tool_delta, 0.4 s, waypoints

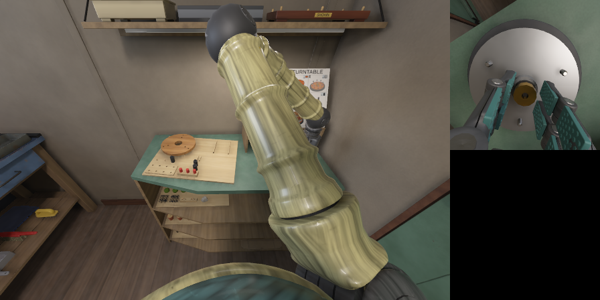R 380 528 580, -1 100 0, -71 -1 70, 37. Camera 613, 0 63 78, 100 0 0

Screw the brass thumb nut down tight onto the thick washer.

R500499500500500486502
